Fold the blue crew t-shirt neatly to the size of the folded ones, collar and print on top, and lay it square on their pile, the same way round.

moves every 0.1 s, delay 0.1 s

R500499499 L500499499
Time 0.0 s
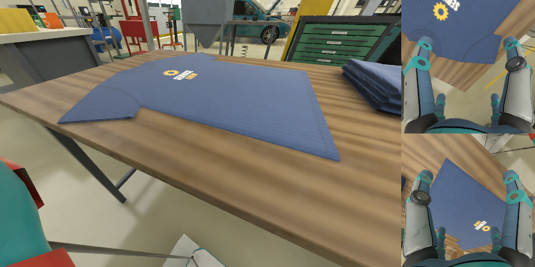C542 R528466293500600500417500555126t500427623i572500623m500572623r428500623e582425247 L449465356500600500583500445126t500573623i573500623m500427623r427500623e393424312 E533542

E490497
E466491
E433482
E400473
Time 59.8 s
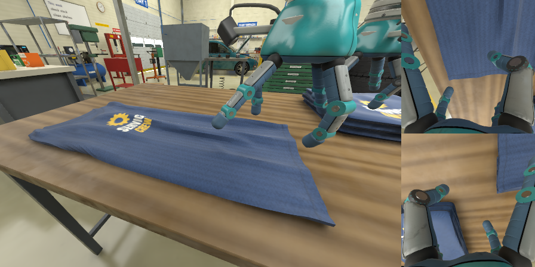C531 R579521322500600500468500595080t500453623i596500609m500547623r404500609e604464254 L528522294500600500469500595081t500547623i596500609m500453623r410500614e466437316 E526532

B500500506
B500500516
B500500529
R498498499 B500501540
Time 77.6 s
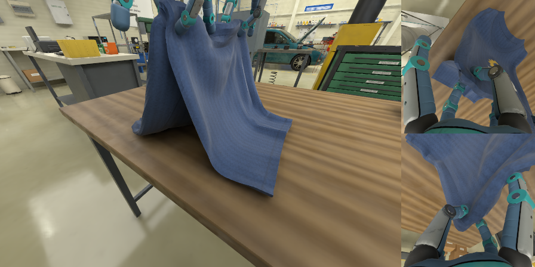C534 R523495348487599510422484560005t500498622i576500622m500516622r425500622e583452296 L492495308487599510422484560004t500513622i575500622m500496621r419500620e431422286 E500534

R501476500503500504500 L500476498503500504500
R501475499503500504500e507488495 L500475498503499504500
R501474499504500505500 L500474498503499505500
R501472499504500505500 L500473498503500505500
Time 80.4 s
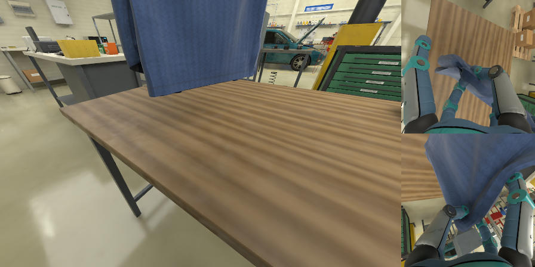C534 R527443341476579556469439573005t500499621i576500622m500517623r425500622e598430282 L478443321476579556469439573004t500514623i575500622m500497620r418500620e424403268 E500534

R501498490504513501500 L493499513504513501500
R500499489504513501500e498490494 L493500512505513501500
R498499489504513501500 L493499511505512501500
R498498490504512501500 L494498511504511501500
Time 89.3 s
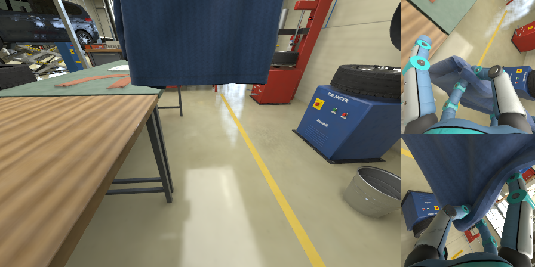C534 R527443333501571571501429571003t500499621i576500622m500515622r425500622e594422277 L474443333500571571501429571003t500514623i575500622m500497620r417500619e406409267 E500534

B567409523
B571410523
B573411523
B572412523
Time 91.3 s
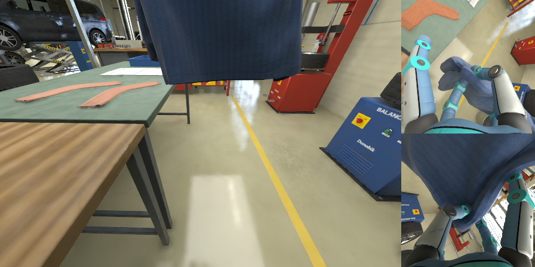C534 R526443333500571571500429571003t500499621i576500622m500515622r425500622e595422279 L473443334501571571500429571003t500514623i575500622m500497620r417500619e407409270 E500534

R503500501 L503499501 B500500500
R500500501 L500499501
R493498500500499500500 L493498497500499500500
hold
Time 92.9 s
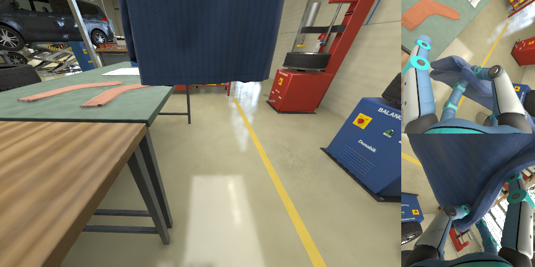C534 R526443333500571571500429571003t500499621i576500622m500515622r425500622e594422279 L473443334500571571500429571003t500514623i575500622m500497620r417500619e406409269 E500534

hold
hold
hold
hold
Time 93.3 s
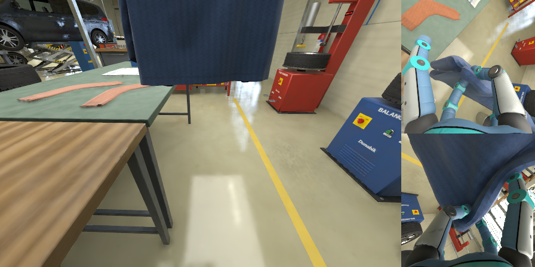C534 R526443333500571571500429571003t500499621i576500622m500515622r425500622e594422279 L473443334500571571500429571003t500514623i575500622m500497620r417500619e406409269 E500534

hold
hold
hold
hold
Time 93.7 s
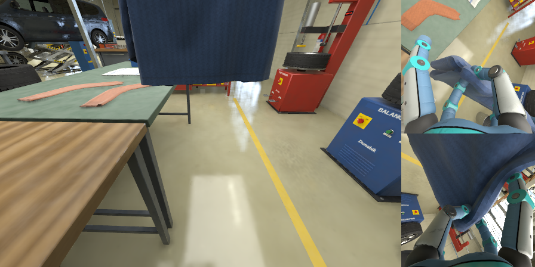C534 R526443333500571571500429571003t500499621i576500622m500515622r425500622e594422279 L473443334500571571500429571003t500514623i575500622m500497620r417500619e406409269 E500534

hold
hold
hold
hold
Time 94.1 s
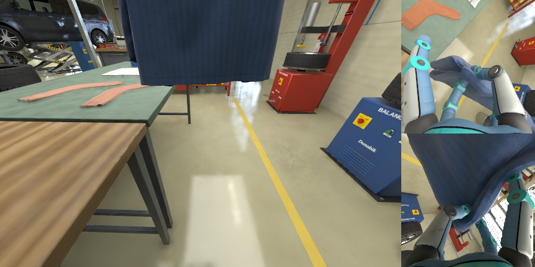C534 R526443333500571571500429571003t500499621i576500622m500515622r425500622e594422279 L473443334500571571500429571003t500514623i575500622m500497620r417500619e406409269 E500534

hold
hold
R501498499 L501499499
B503501493
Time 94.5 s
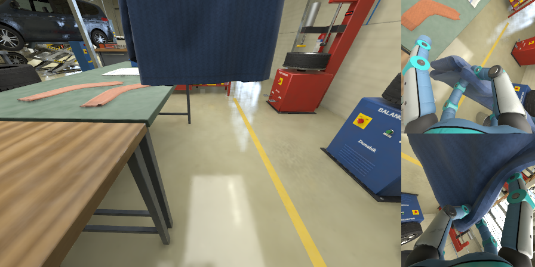C534 R526443333500571571500429571003t500499621i576500622m500515622r425500622e594422279 L473443334500571571500429571003t500514623i575500622m500497620r417500619e406409269 E500534

L501498499 B509501479
R501499500 B516500459
L502499501500501500500 B522499442
B526498433
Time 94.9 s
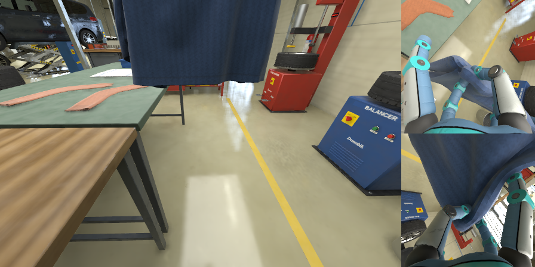C534 R527443333500571571500429571003t500499621i576500622m500515622r425500622e593422280 L474443334500571571500429571003t500514623i575500622m500497620r417500619e406409267 E500534

B527496431
R500499499 L500499499 B528494436
B526491452
B521490472
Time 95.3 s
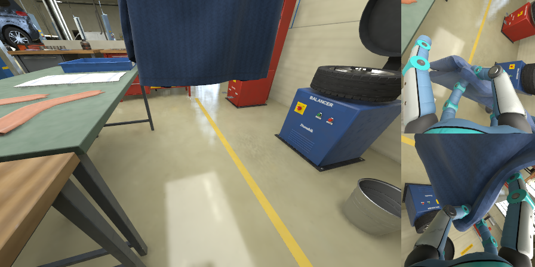C534 R527443333500571571500429571003t500499621i576500622m500515622r425500622e593422280 L474443334501571571501429571003t500514623i575500622m500497620r417500619e405409266 E500534

R498498498 L497498499 B515488488
R497497496 B508486505
L498497495 B503486511
B501486512
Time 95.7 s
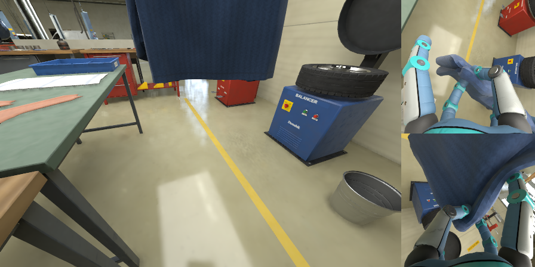C534 R526443333500571571500429571003t500499621i576500622m500515622r425500622e595422278 L474443334501571571501429571003t500514623i575500622m500497620r417500619e407409270 E500534

L500498498 B502487510
B503488515
B503488523
B503489530
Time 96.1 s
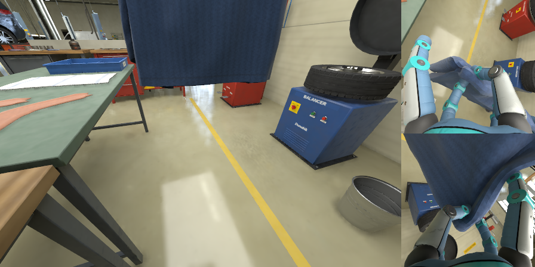C534 R526443333500571571500429571003t500499621i576500622m500515622r425500622e595422278 L474443334501571571501429571003t500514623i575500622m500497620r417500619e406409270 E500534

B503490533
L500499499500499500500 B503491539
B503492545
R499499500 L499499500 B503493550
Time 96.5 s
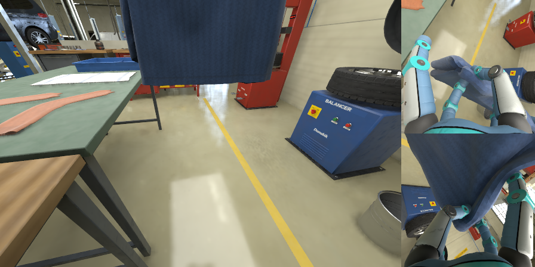C534 R526443333500571571500429571003t500499621i576500622m500515622r425500622e595422278 L474443334500571571500429571003t500514623i575500622m500497620r417500619e407409271 E500534

B503495554
R499498500 B503496559
B502498564
L499499500 B502500569
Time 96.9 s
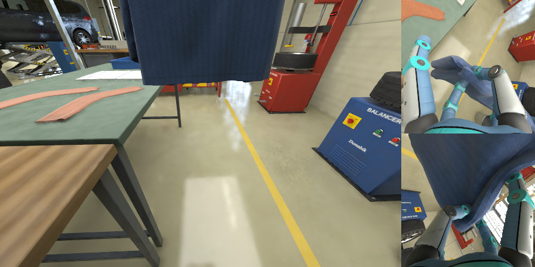C534 R526443333500571571500429571003t500499621i576500622m500515622r425500622e595422277 L473443334500571571500429571003t500514623i575500622m500497620r417500619e407409272 E500534

B501502571
B501505573
L500498499 B501507577
R499499500 L499498499 B502509579
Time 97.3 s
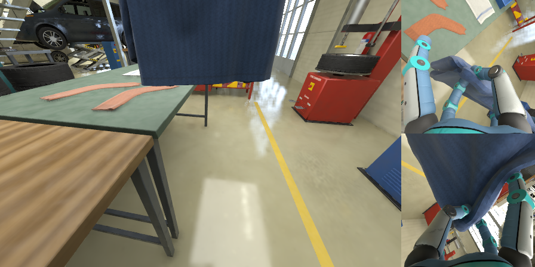C534 R526443333500571571500429571003t500499621i576500622m500515622r425500622e596422276 L473443334500571571500429571003t500514623i575500622m500497620r417500619e407409272 E500534

B501512580
B501514580
B501517580
B502520581
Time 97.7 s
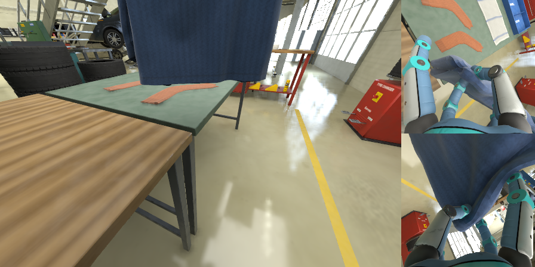C534 R526443333500571571500429571003t500499621i576500622m500515622r425500622e596422276 L473443333500571571500429571003t500514623i575500622m500497620r417500619e407409272 E500534

B502522584
L499499500 B504525586
B505528580
R499499500 B505531572
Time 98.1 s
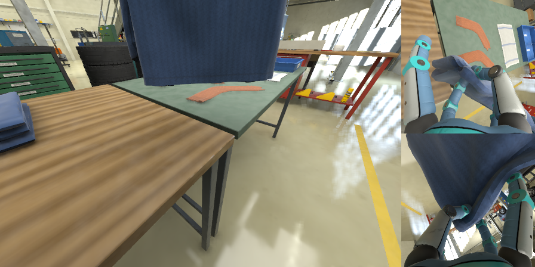C534 R526443333500571571500429571003t500499621i576500622m500515622r425500622e596422275 L473443334500571571500429571003t500514623i575500622m500497620r417500619e408409273 E500534

B504534565
B503536566
B502539563
B502542561
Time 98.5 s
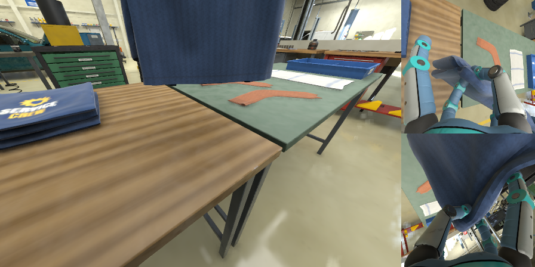C534 R526443333500571571500429571003t500499621i576500622m500515622r425500622e595422276 L473443334500571571500429571003t500514623i575500622m500497620r417500619e407409272 E500534

B502544561
B502547556
B502550552
B501552547
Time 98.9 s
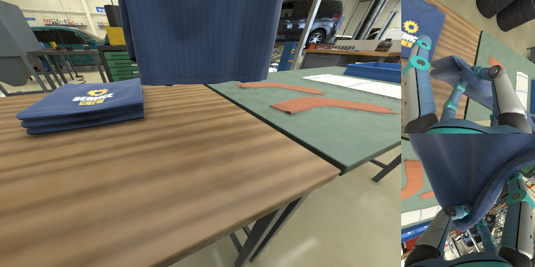C534 R526443333500571571500429571003t500499621i576500622m500515622r425500622e595422276 L473443334500571571500429571003t500514623i575500622m500497620r417500619e407409272 E500534

B501555543
B500557540
B499559536
B499561530
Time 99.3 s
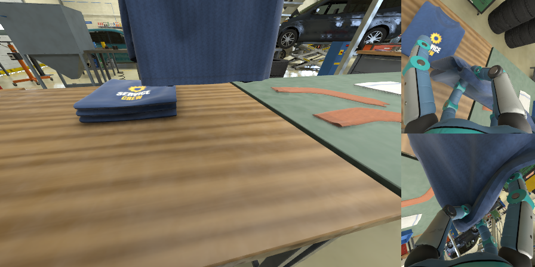C534 R526443333500571571500429571003t500499621i576500622m500515622r425500622e595422277 L473443334500571571500429571003t500514623i575500622m500497620r417500619e407409271 E500534

B499563525
B498565520
B498567516
B497568510
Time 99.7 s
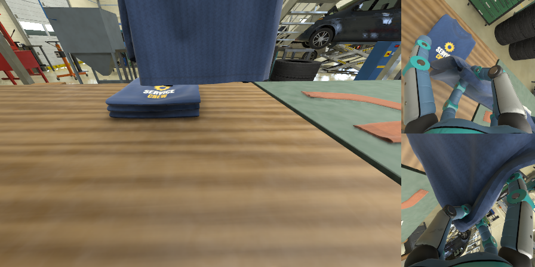C534 R526443333500571571500429571003t500499621i576500622m500515622r425500622e595422278 L473443334500571571500429571003t500514623i575500622m500497620r417500619e406409270 E500534

B497570505
L502498498 B496570508
B495570516
B496570515
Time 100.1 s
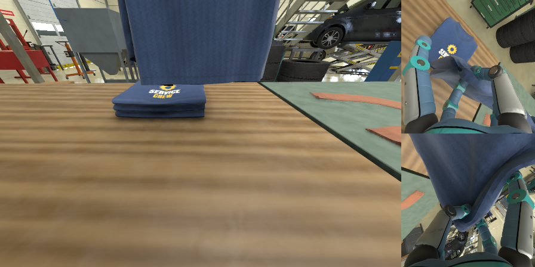C534 R526443333500571571500429571003t500499621i576500622m500515622r425500622e594422279 L473443334500571571500429571003t500514623i575500622m500497620r417500619e406409269 E500534

hold
hold
hold
R503498499
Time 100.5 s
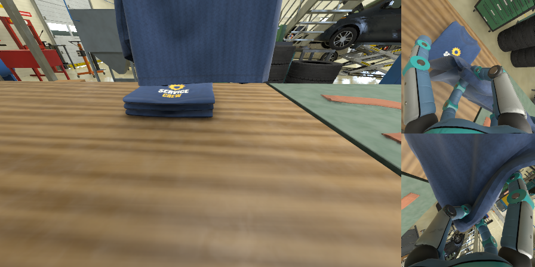C534 R526443333500571571500429571003t500499621i576500622m500515622r425500622e594422279 L473443334500571571500429571003t500514623i575500622m500497620r417500619e406409268 E500534

L503497496
R499498496
L496499500
hold
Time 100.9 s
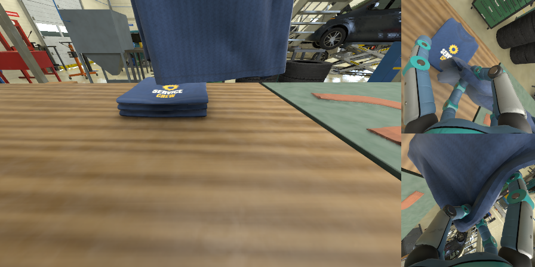C534 R526443333500571571500429571003t500499621i576500622m500515622r425500622e595422278 L473443334500571571500429571003t500514623i575500622m500497620r417500619e407409272 E500534

hold
hold
R501497496 L501497496 B500499509
R494499498500498500500 L494497496500498500500
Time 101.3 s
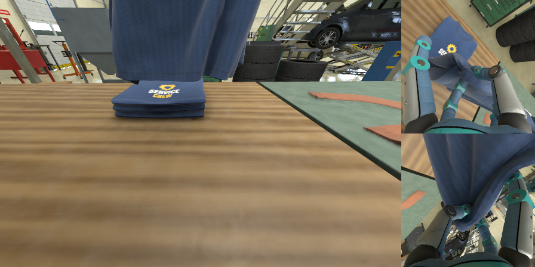C534 R526443333500571571501429571003t500499621i576500622m500515622r425500622e593422279 L474443334500571570501430571003t500514623i575500622m500497620r417500619e405409270 E500534

R482501505500496499500 L481500501500496499500
L491500499
R508496495500501500500 L508496495501501500500
R512497494500502500500 L513497498500502500500
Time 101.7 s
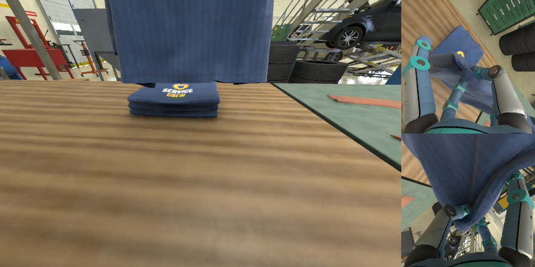C534 R523443334498571571498429571003t500499621i576500622m500515622r425500622e592422280 L470443333499571571498429571003t500514623i575500622m500497620r417500619e404409268 E500534

R507499498500502500500 L508499503
R504500500 L504500503500501500500
R504498498 L503498499
hold
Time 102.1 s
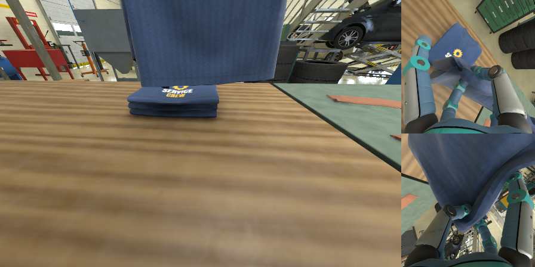C534 R526443333500571570500430571003t500499621i576500622m500515622r425500622e594423279 L473443334500571571500429571003t500514623i575500622m500497620r417500619e406409269 E500534

hold
L500499500
hold
hold
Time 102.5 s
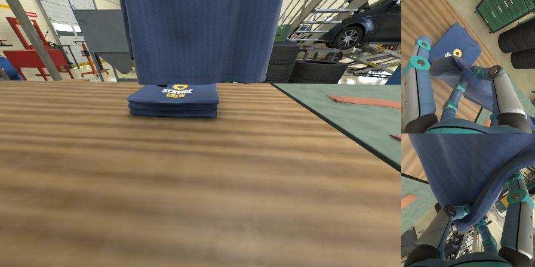C534 R526443333500571570500430571003t500499621i576500622m500515622r425500622e594423279 L474443334500571571500429571003t500514623i575500622m500497620r417500619e406409270 E500534

hold
hold
hold
hold
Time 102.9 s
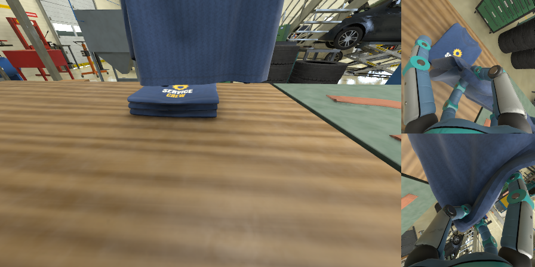C534 R526443333500571570500430571003t500499621i576500622m500515622r425500622e594423279 L474443334500571571500429571003t500514623i575500622m500497620r417500619e406409270 E500534

hold
hold
hold
hold
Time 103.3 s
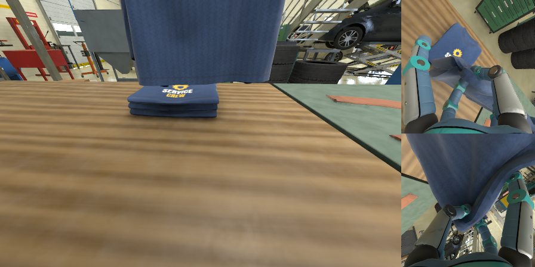C534 R526443333500571571500429571003t500499621i576500622m500515622r425500622e594423279 L474443334500571571500429571003t500514623i575500622m500497620r417500619e406409270 E500534

hold
hold
hold
hold
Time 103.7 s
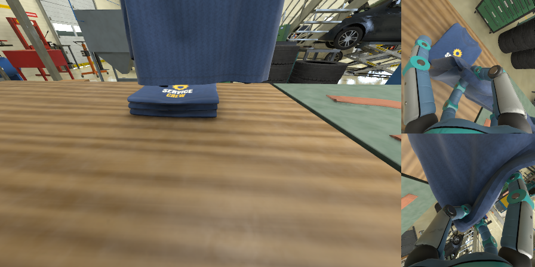C534 R526443333500571571500429571003t500499621i576500622m500515622r425500622e594423279 L474443334500571571500429571003t500514623i575500622m500497620r417500619e406409270 E500534

hold
hold
hold
hold
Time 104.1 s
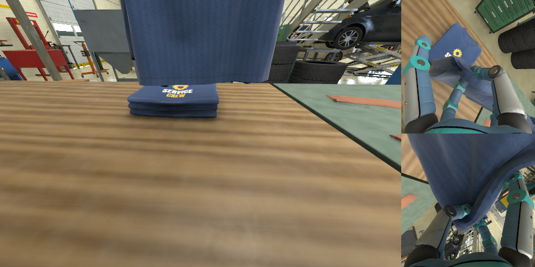C534 R526443333500571571500429571003t500499621i576500622m500515622r425500622e594423279 L474443334500571571500429571003t500514623i575500622m500497620r417500619e406409270 E500534

hold
hold
hold
hold
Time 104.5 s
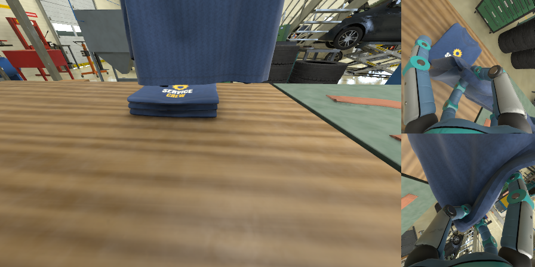C534 R526443333500571571500429571003t500499621i576500622m500515622r425500622e594423279 L474443334500571571500429571003t500514623i575500622m500497620r417500619e406409270 E500534

hold
R497498499 L497498498 B501497500
B510497502
L498499499 B523497506
